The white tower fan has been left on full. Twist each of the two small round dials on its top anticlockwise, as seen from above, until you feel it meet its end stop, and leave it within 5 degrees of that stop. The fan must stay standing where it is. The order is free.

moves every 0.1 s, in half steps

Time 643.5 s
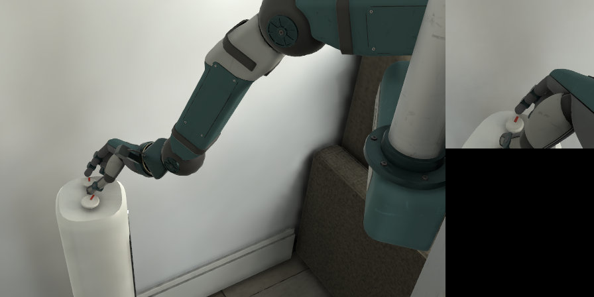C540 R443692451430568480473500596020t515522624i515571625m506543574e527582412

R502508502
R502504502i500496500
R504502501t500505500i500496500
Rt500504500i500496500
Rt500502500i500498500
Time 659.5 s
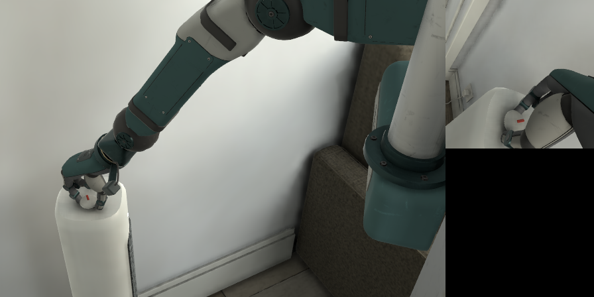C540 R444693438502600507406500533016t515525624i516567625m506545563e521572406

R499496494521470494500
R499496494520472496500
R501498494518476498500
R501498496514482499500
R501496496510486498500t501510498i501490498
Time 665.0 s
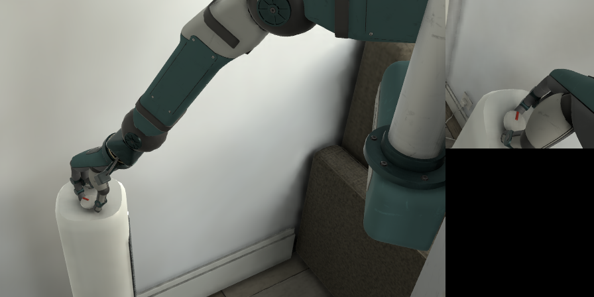C540 R444693438492599489419500558015t515526624i515568625m507544563e522571407

R497496496520468490500
R497496496520468490500
R497496496520468490500
R497496496521468492500
R499496496521468494500
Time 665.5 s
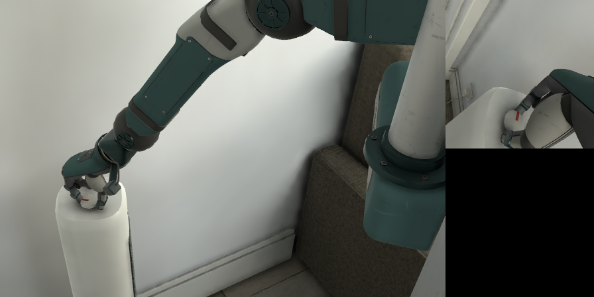C540 R444693438503600507405500532015t515525624i515567625m507544563e521572406

R499496496522468496500
R499496496522470496500
R499496494522472498500
R499496496520474498500
R501496496516480499500
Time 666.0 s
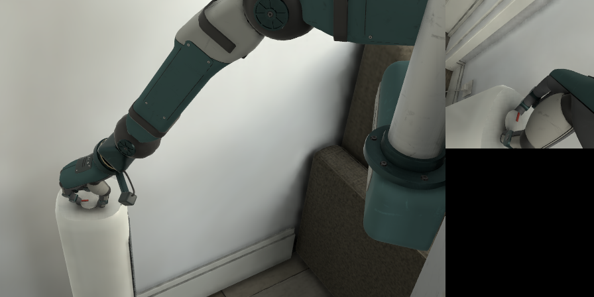C540 R444693438502596527400500506015t516525624i515567625m507544563e521571404

R500496498512486500500
R500496498506492501500
hold
hold
Rt499511498i502490498m500501500
R500494498t500502500i501498500m500501500
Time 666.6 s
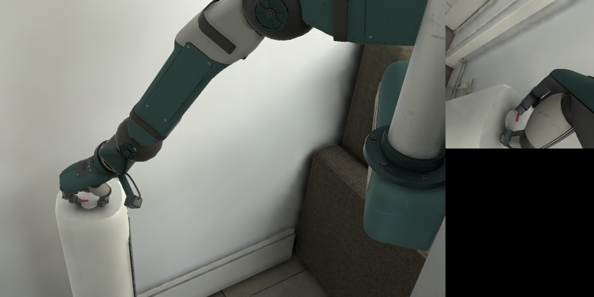C540 R444693438500595532400500500016t516524624i515567626m507544563e520571404

Rt500498500i500502500m500499500
R500492498500500502500t500497500i500503500m500499500
R502482500499504506500t500495499i500507499m500499501
R504470499498508513500t499500500i500502500m500500504
R510458498498510521500t500497500i500506500m500500506
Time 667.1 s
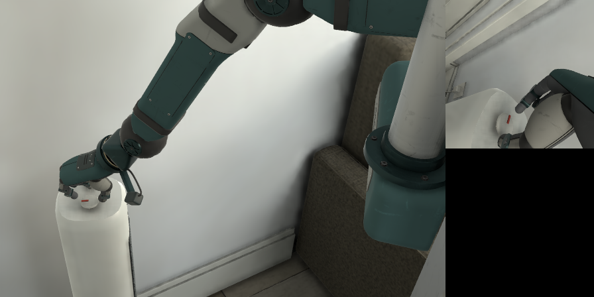C540 R444688438495595532400493504023t516520624i515573625m507544565e520567404

R516446497498514529500t499496500i500506500m500500506
R526442497498516531500i500505500m500500506
R534444495496514531500t499496500i500504500m500500505
R542448494497514533500t500495500i500504500
R545452491495514534500t500495500i500505500m499500502
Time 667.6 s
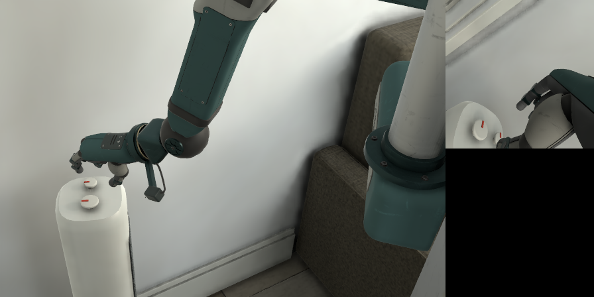C540 R451673436472591532408465517033t515514624i515580625m507543573e521553405

R547456491495514534500t500493500i500506500
R547458492495512534500t500495500m500500501
R547464492495512534500t500493500i500506500
R542470494495510534500i500505500
R533476493496508531500t500495500i500505500
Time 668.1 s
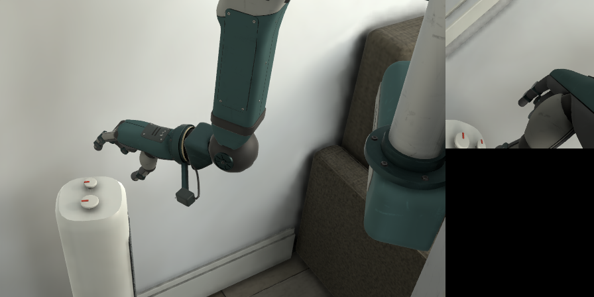C540 R461662434449580531425441528046t515505624i515588626m506543574e522549407

R524482495496506529500
R514492497497504523500
R508498500497502517500
R504500501
hold
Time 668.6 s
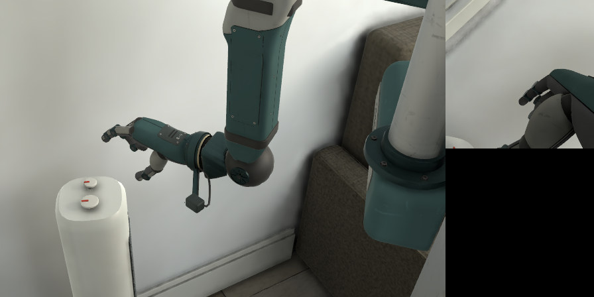C540 R464660433438572531435431532049t515503624i515590626m506543574e522553408

R500500500500500502500
hold
hold
hold
hold
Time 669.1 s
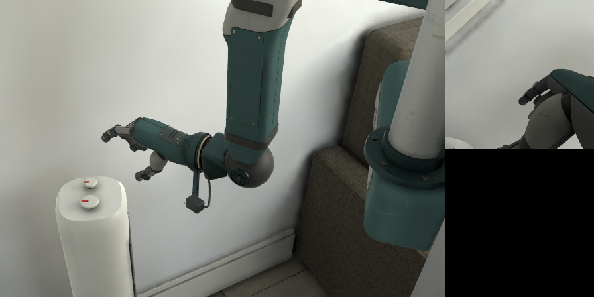C540 R464660433438572531436430532049t515503624i515590626m506543574e522554408

hold
hold
hold
hold
hold
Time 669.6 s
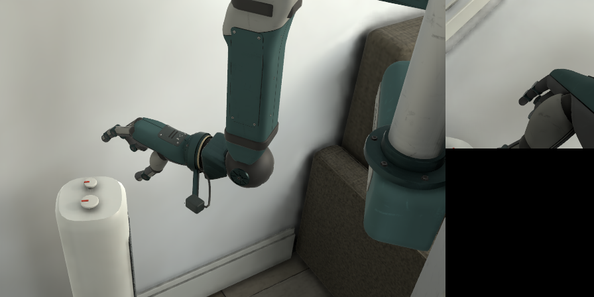C540 R464660433438572531436430532049t515503624i515590626m506543574e522554408

done
